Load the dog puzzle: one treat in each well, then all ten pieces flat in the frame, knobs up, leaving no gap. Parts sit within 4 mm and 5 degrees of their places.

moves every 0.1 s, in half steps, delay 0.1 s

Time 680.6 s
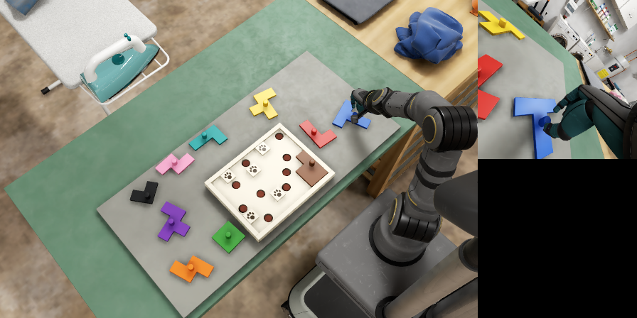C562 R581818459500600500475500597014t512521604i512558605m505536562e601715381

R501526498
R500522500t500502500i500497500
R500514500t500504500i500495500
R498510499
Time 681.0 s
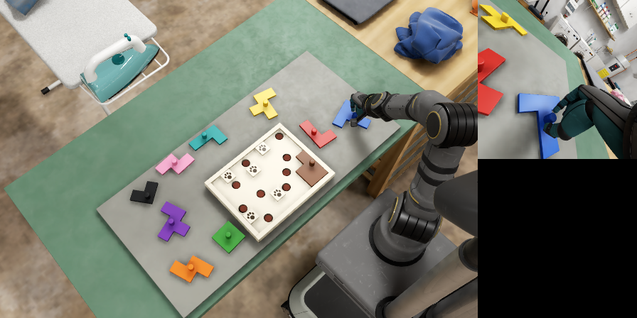C562 R581822458500600500475500597013t513522604i512557605m505536562e603716383

Rt500504500i500495500
Rt500503500i501495500
Rt500503500i501495500
Rt500499500i500499500
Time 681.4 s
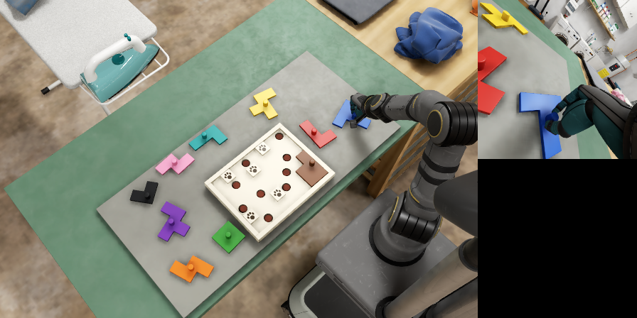C562 R581823458500600500475500597006t513526604i513552606m505536562e604717384

Rt500504499i500495498m500500499
Rt501509498i501491497m500500497
Rt501512496i502489496
R499496502m500500497
R496480499t501512496i502489496m500500497
R492462493500498500500
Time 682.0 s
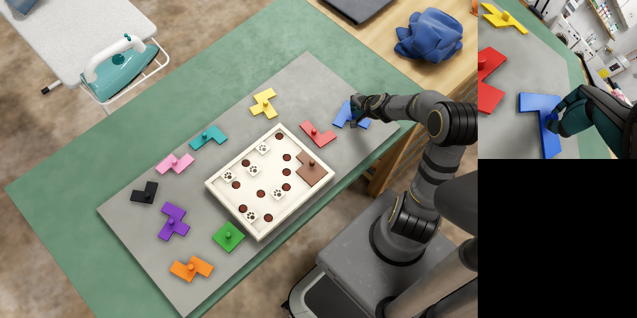C562 R581823458500600500475500597004t513527604i513550605m505537559e604717384

R476446479500484500500m500500497
R458440464500464500500
R447450458500442500500e504484453
R441464458500426500500m500500498e509492474
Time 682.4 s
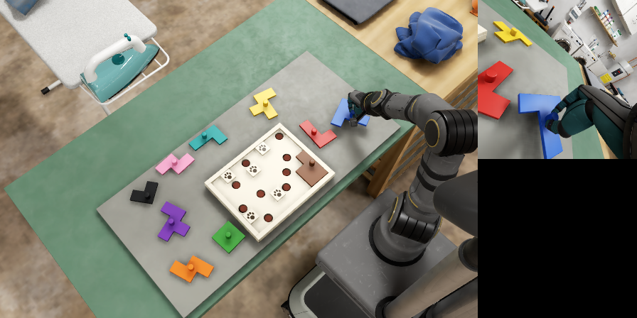C562 R577815455500600500466500594004t513527604i513550605m505537556e601713376

R436476460500418500500
R433482461499416502500
R434486460499414502500m500501498
R436486460499414502500
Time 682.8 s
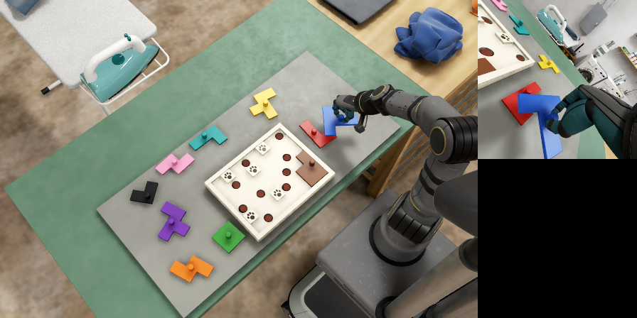C562 R566809447501600501427500568004t513527604i513550605m505537554e603712373

R437486456500414500500
R438488455498414499500
R441488450498414499500
R447488447497416501500
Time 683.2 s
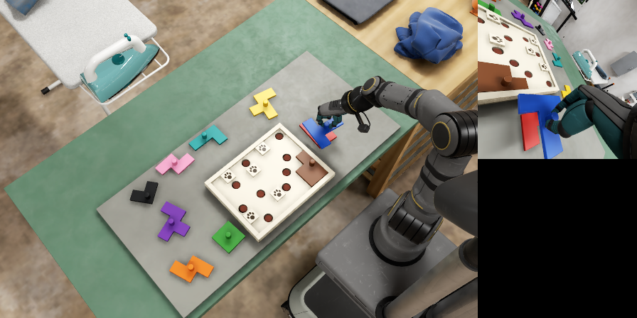C562 R554807439501600501402500521005t513527604i513550605m505538553e605714378

R452488443499416502500
R454488439500416500500
R458488438500416500500
R459488437498416499500
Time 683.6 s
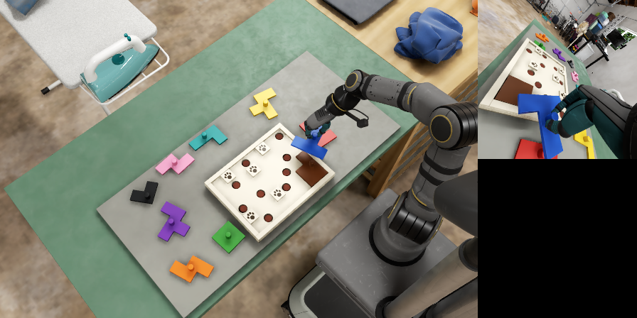C562 R545805428500600501405500469005t513527604i513550605m505538553e605716384

R461488435498416499500
R462488433500416500500e484520539
R462490433500416500500
R462492433500416500500
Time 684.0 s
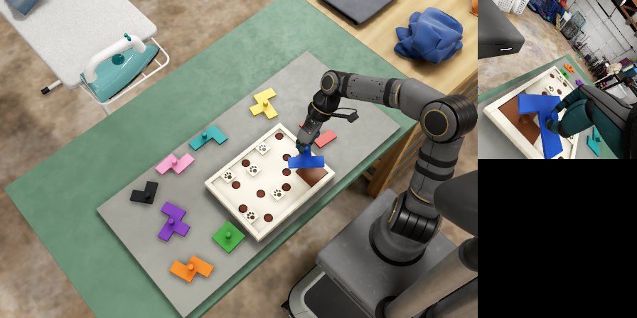C562 R538803416500600501434501425005t513527604i513550605m505538553e603719390

R458500432498420499500
R456510431498426499500
R457532440498446499500
R465548454500468500500
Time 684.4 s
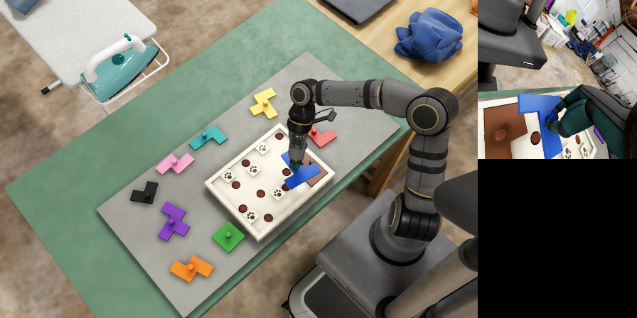C562 R531803404500600501479501402005t513527604i513550605m505538553e596724397

R478550473t502511497
R489542488
R497528497
R498516499
